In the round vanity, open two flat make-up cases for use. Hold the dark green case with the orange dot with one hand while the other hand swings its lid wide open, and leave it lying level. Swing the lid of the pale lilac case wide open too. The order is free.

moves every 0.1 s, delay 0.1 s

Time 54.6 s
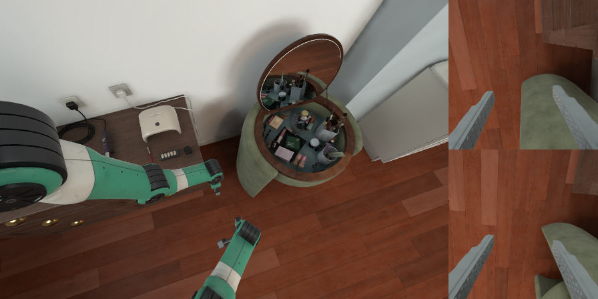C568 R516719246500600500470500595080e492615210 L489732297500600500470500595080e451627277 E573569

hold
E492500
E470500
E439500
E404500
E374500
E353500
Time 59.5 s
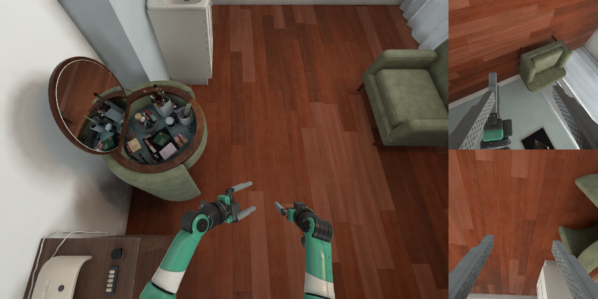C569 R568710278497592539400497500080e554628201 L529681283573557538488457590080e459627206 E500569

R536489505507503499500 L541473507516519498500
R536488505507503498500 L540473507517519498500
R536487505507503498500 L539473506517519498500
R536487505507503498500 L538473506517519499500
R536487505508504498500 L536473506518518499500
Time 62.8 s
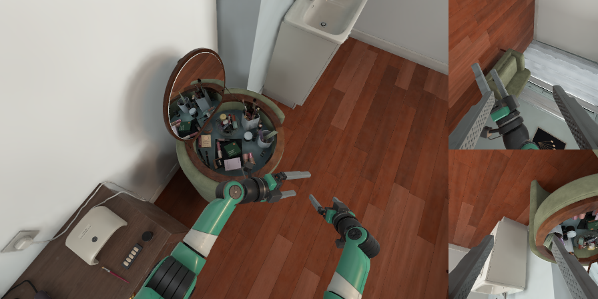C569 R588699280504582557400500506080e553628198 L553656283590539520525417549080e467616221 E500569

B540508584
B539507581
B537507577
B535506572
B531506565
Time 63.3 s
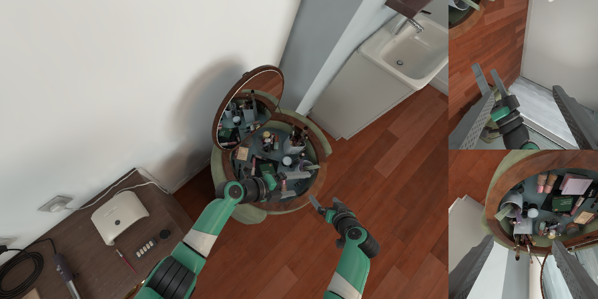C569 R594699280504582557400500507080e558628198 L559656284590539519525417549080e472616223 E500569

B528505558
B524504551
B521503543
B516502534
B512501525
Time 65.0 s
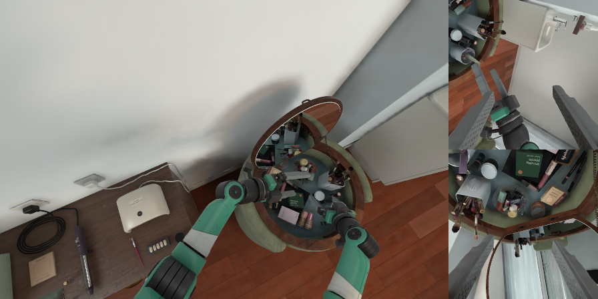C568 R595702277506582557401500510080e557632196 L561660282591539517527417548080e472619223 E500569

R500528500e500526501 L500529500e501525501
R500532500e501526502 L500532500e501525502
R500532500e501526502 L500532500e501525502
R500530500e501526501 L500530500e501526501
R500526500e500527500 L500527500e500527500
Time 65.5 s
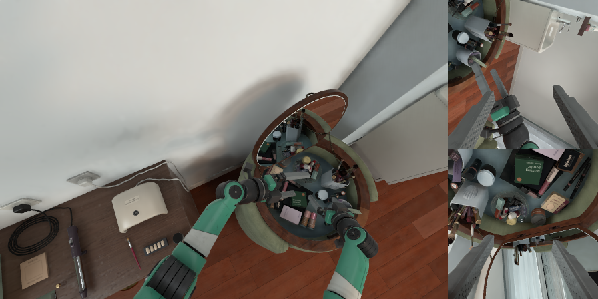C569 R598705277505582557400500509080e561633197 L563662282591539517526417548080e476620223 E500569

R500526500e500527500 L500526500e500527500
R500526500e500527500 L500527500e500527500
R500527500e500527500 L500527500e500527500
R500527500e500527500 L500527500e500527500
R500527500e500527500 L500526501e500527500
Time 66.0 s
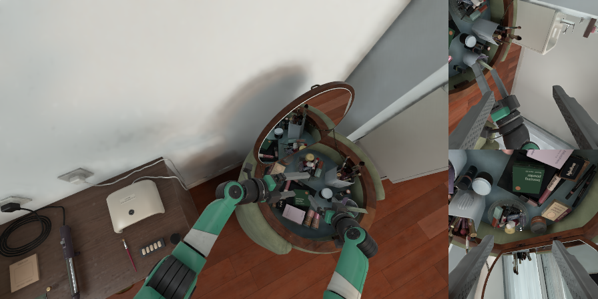C569 R592704276506582557401500510080e554632196 L557662281591539517527417548080e470619222 E500569

R500526500e500527500 L500526500e500527500
R500527500e500527500 L500527500e500527500
R500526500e500527500 L500527500e500527500
R500526500e500527500 L500526500e500527500
R500527500e500527500 L500527500e500527500
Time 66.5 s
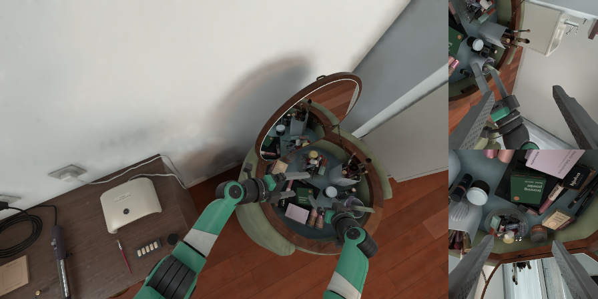C569 R599703277506582557401500511080e560630197 L564660282591539516527417548080e476617224 E500569

R500528500e500527500 L500527500e500527500
R500527500e500527500 L500527500e500527500
R500526500e500527500 L500526500e500527500
R500526500e500527500 L500526500e500527500
R500527500e500527500 L500527500e500527500
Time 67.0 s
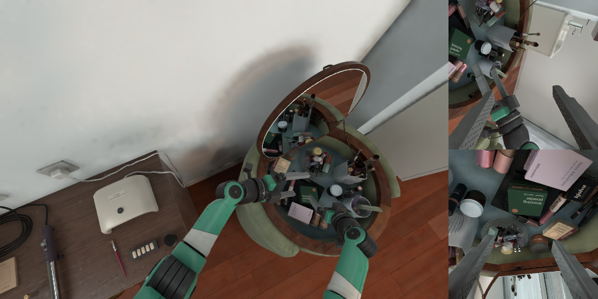C568 R595702279506582557400500510080e557629198 L560659284591539517527417548080e473617225 E500569

R500528500e500527500 L500528500e500527500
R500527500e500527500 L500527500e500527500
R500526500e500527500 L500526500e500527500
R500525500e500527499 L500525500e500527500
R500524500e499527499 L500525500e500527499
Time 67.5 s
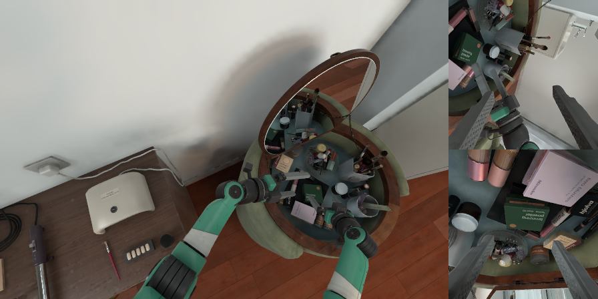C569 R598703276506582557400500510080e560630196 L563661281591539517527417548080e475618222 E500569

R500522500e499527498 L500522500e499528499
R500518500e499524498 L500518500e499525498
R500512500e499517499 L500512500e499518499
R500506500
hold
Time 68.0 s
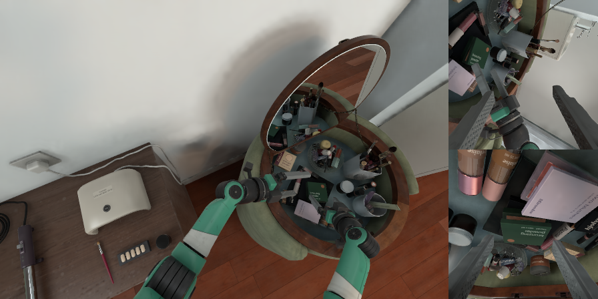C568 R596698277506582557401500510080e557627196 L561656282591539517527417548080e472615223 E500569

hold
R499503502
R499506505
R499513510
R500518514499500500500
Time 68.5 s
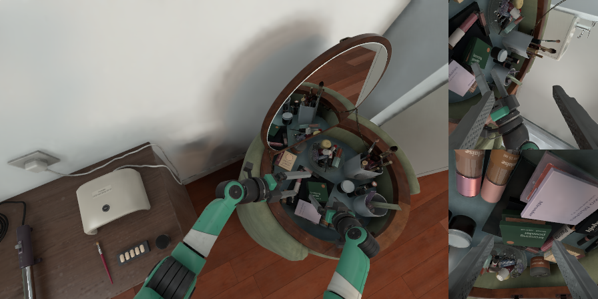C569 R595700277506582557401500510080e557629196 L560657282591539516527417548080e472616223 E500569

R501521516
R501521515
R501517511
R501512507
hold
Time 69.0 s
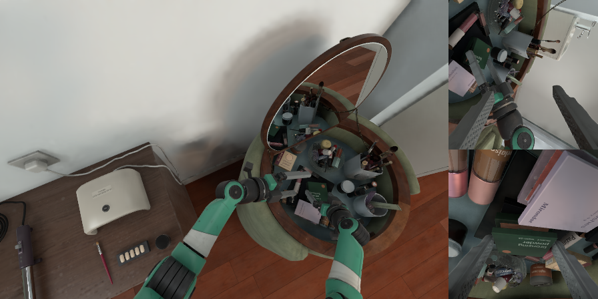C569 R597709283506582557400500510080e564627205 L562657281591539517527417548080e474617222 E500569

R500503502
hold
hold
R500500500
hold
R500500500500500500487
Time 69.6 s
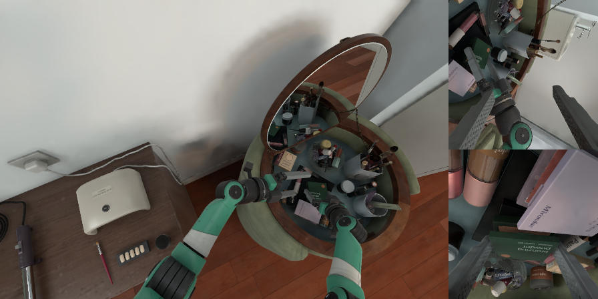C569 R595709284506582556401500510080e562626206 L560657282591539516527417548080e472616223 E500569

hold
hold
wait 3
R500496500 L502500500499500501500
R500492499 L504500500499501502500
R500483499501501500500 L507501500498501503500
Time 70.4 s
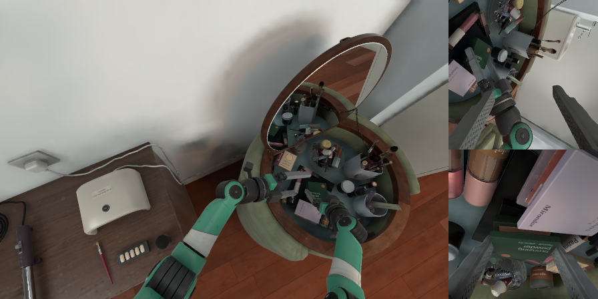C569 R595709284506582556401500510076e562626206 L560657282591539516527417549080e472616223 E500569

R499476499501502501500 L509502499497502504500
R497473499503506504500 L510502499497502505500
R495475500504511507500 L511502499497502505500
R494479501506516510500 L510502498497502505500
R493482503507518512500 L509503498497501505500
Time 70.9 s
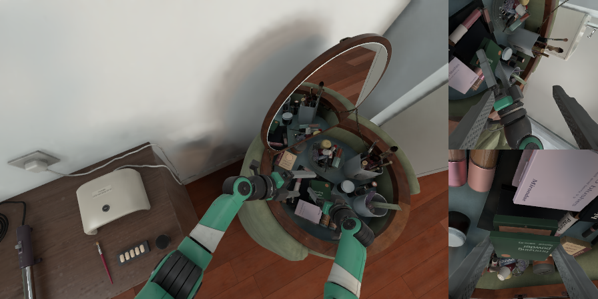C569 R594700283507581558402495518076e559628201 L564658281588545512533420551080e475613226 E500569

R492484503507519513500 L507503498498501505500
R492484503507519514500 L506503499499501505500
R492484502508519514500 L504502499500501504500
R492484502508519515500 L503501500500500503500
R491483502508519515500
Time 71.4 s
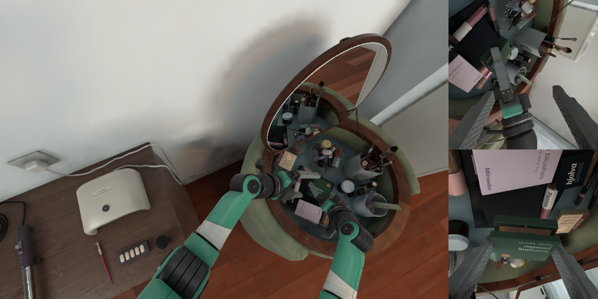C569 R591693284509576564413475542076e555629196 L567659281586551510539424552080e479610228 E500569

R491483501508519516500 L501500501500499501500
R491482501508518516500 L500498501500499500500
R491482500508518516500 L499497502500498499500
R491481500509517516500 L498497502
R490481500509517516500 L497497503500498498500
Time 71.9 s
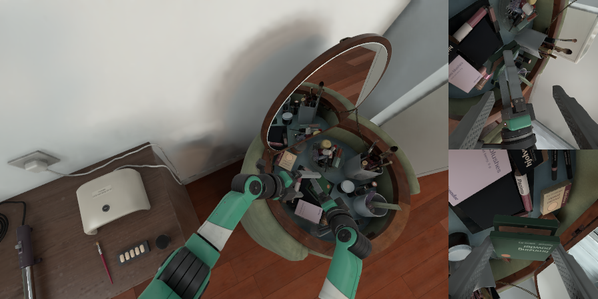C569 R587686285510571570435452558076e551630191 L567658281585551511539424553080e479610228 E500569

R490480500509517517500 L497495503500498497500
R491480499508517517500 L497494503499498497500
R491479499508516518500 L496494503499498497500
R490479499509515518500 L496494503499498497500
R490478499509515518500 L496495503500499496500
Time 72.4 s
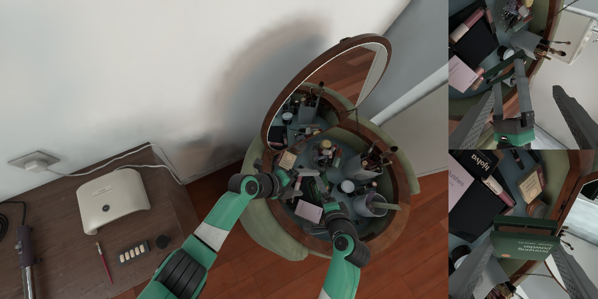C569 R584678284511565575464432564076e548630185 L566656282587548513535423554080e477611227 E500569

R489479498509515519500 L496496503501499496500
R490478497509515519500 L495496504502500497500
R490478497509514519500 L495497504503500498500
R490477496509514519500 L494499504503501499500
R490477496509513519500 L494500503504501499500
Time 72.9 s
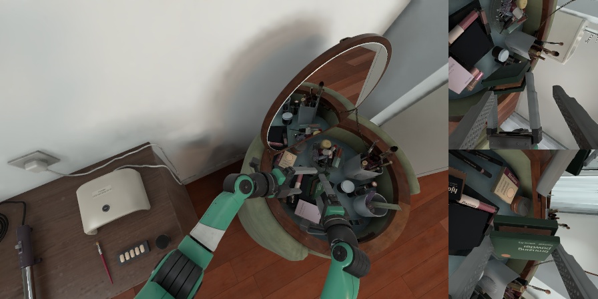C569 R579669283511558581497419559076e545630180 L564655284588544515531421553080e475613226 E500569

R490477496508512519500 L494501503505501499500
R490478496508511519500 L494502502505501500500
R492482497506509515500 L495503502505501500500
R494487498505507511500 L497502502504501500500
R497492499503504506500 L498501502
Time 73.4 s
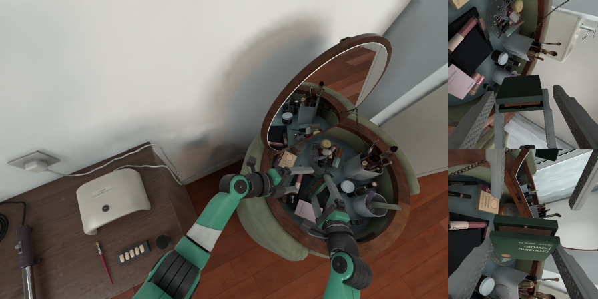C569 R575660282511552585527416548076e543629175 L561655285589543516531417547080e474614226 E500569

hold
L500500501
hold
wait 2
L503501499
L507502498
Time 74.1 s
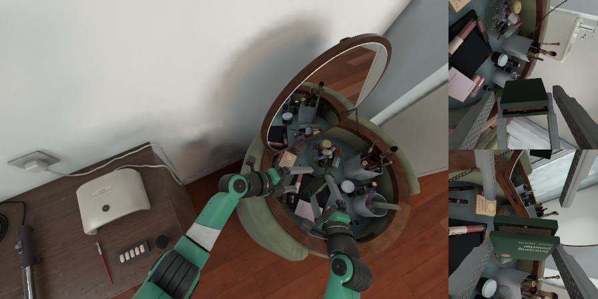C569 R575659281511551585531417546076e542629173 L561655285589542516531417546080e474614226 E500569

L513504497
L518505496
L520506496
L519505496
L515504497
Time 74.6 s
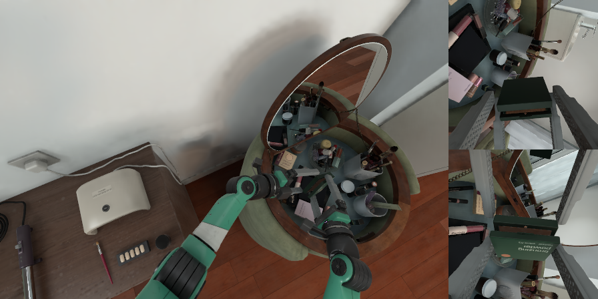C569 R575659281511551585531417546076e543629173 L567657284589542516531417546080e477611227 E500569

L510503498
hold
hold
hold
hold
L501500500500500500487
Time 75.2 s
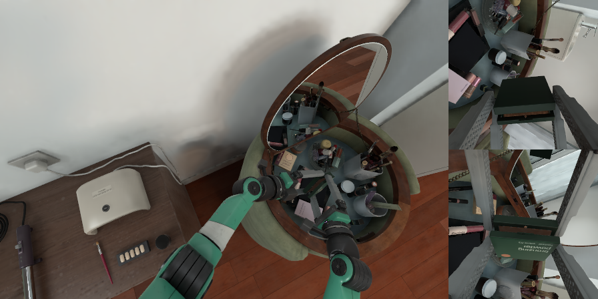C569 R575659281511551585531417546076e543629173 L570658283589542516531417546080e481608229 E500569

hold
hold
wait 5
R500500500500500500510
hold
hold
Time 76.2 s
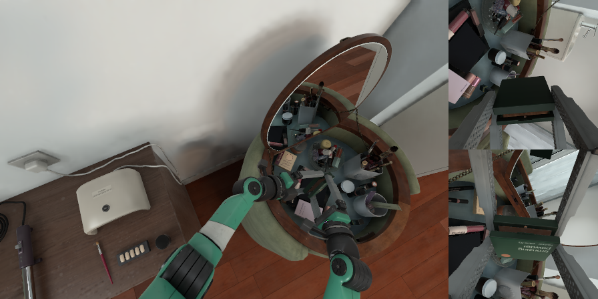C569 R575659281511551585531417546076e542629173 L571658283589542517531417546075e481608229 E500569

hold
R498498498 L500499500
R495495495
R490492492
R485490491
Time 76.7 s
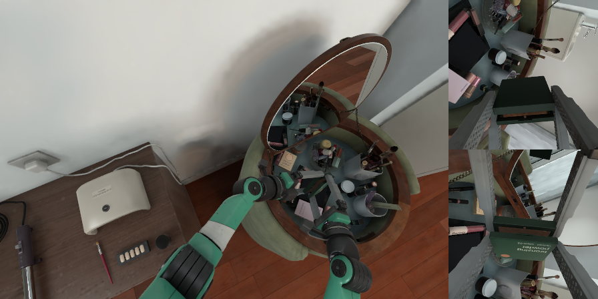C569 R575658280511551585531417546080e544629171 L572659282589543517531417546075e483608228 E500569

R485491493
R489494496
R495497499
hold
hold
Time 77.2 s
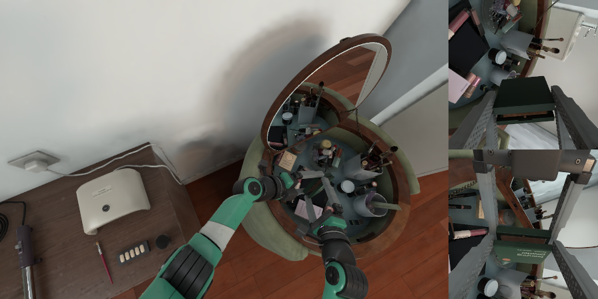C569 R570655278511551585531417546080e542628169 L571658283589543516531417546075e481608229 E500569

R500500500501500500497
hold
hold
R500500500500500500497
hold
hold
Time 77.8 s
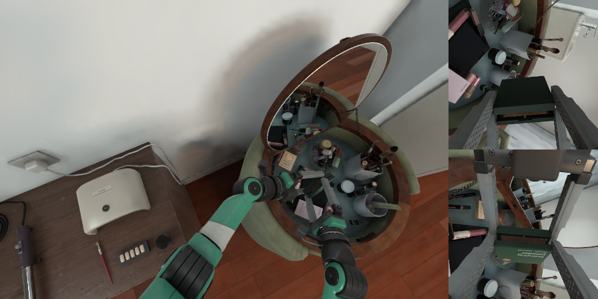C569 R570655278511550586531416545076e542628168 L571658283589542516531417546075e481608229 E500569

hold
R503499497
R507499493499501499500
R515498488499503499500
R522499484498504497500 L499500500500500501500
R528501483498505497500
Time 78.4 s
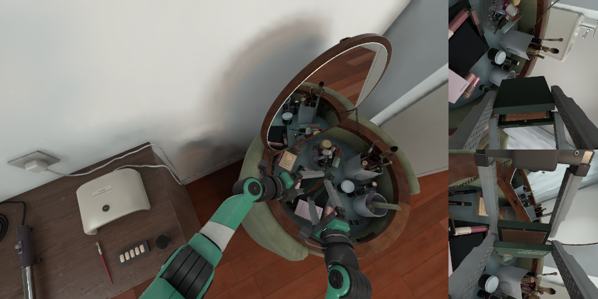C569 R572655276513551585531417545076e541627168 L571658283589542517531417546075e481608229 E500569

R531503485498506496500
R533506488498506497500
R534509493498506497500
R535511498498505497500
R534514503498506496500
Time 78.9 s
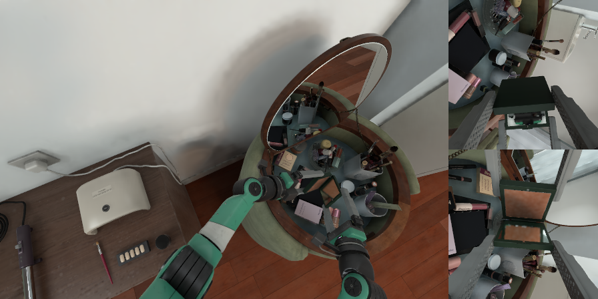C569 R585657271521553582531417545076e537627169 L570658283589543517531417546075e481608229 E500569

R531515508498506496500
R528516511498506496500
R521514512498504497500
R515511510499503497500
R508506506499502498500
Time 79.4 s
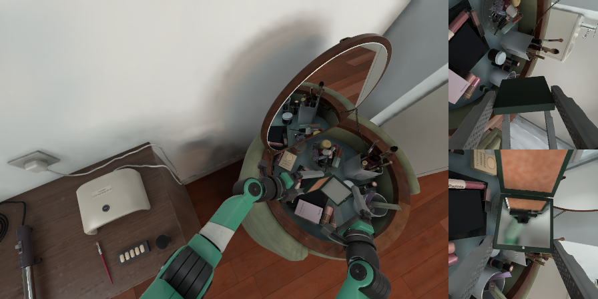C569 R596663274529554579531417546076e542629177 L571658283589543517531417546075e481608228 E500569

R504503503
hold
hold
hold
R500500500500500500490 L500500500500501500510
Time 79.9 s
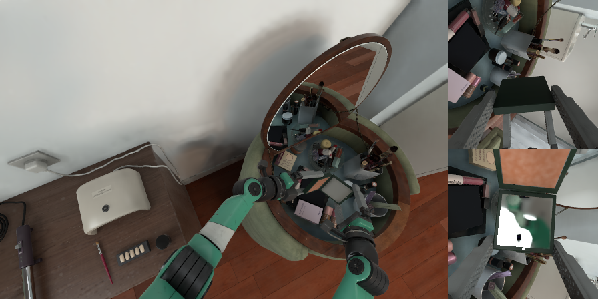C569 R597664275530554578531417546076e542629178 L571658283589543517531417546075e481608228 E500569

hold
hold
hold
R500499500
L496499502
L491498503
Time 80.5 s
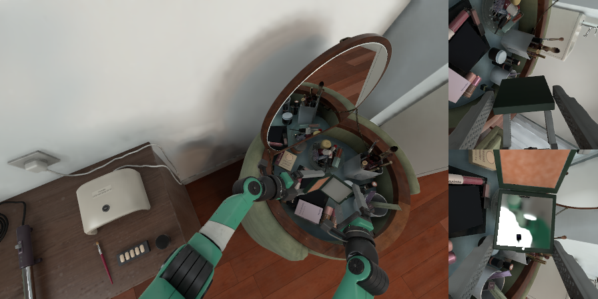C569 R597664275530555578531417546075e542629178 L570658283589543516532417546080e481608229 E500569

L483496506
R500500501 L476495507500499501500
R500502502499499498500 L475495511501497504500
R501504504498497496500 L477498514503496508500
R502508507495494492500 L485499516505495512500
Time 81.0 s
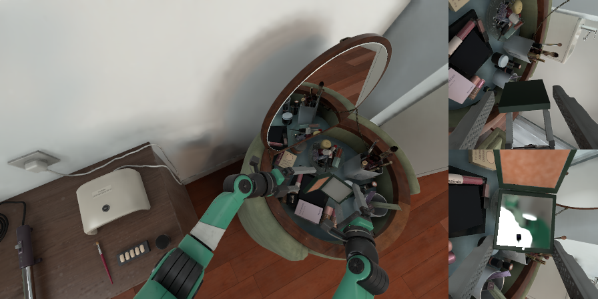C569 R597664275530555578530417547075e542629178 L563656286588545518533417546080e476612227 E500569

R504511510493491488500 L492499516507494516500
R504513513491488485500 L498499513508492518500
R504514514490487484500 L501499511509491518500
R504513514489486484500 L503500510509488517500
R504513515489486484500 L503501510510486516500
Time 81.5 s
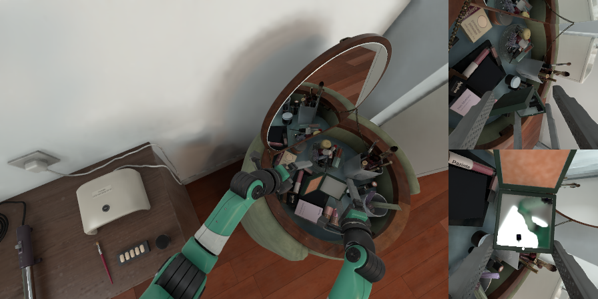C569 R599669280530558576507419558075e546630182 L560656291574560531547422542080e477613225 E500569

R503513515489486484500 L503502510511484514500
R503513515489486483500 L503501509513483512500
R503512515489486484500 L504501509514484508500
R502512515489486484500 L505500509516486505500
R503511515489485484500 L506499509517489501500
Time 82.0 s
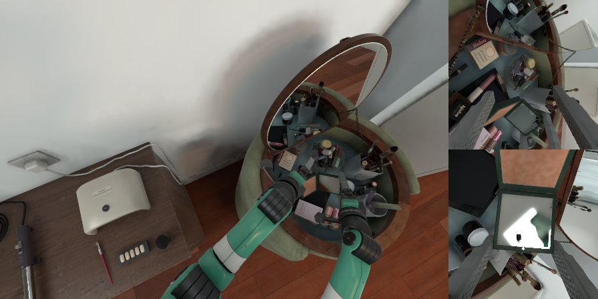C569 R600674286529563572477431569075e550630189 L562657295553564555551424540080e484612220 E500569

R502510515490485484500 L507497508518492499500
R501509514490485484500 L508497506518496496500
R501509514490485485500 L510497504517500494500
R501508515489485485500 L510497503516505492500
R500508515489484485500 L511498501514509492500
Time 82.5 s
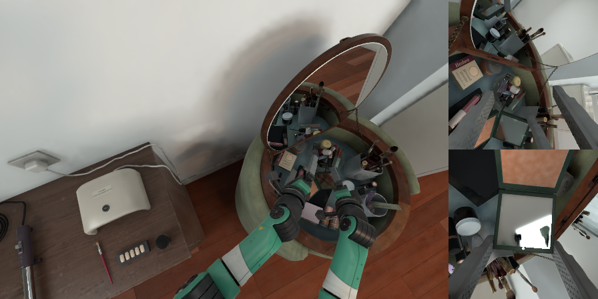C569 R601678292529567569448450570075e554629196 L565656298550547573545414524080e487612216 E500569

R500507515490484484500 L510499500511513492500
R500506515490484485500 L509499499508515492500
R500506515490484485500 L507498498506517493500
R499505515490484485500 L505497497504519494500
R499504515490484485500e505494518 L503496495502521496500e488499514
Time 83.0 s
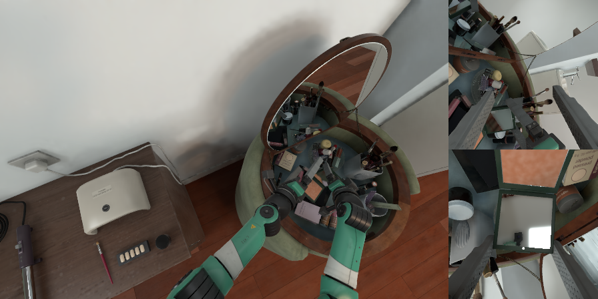C569 R601681298529570565425474561075e557627203 L569655298567530567538407504080e485612218 E500569

R498505514490484485500 L502495493500522498500e487499515
R499510512491486487500 L501498490497523501500
R499516510493488490500 L499499488495524504500
R500523507495492493500 L498500486495523507500
R500527504497495496500 L497501485495521509500
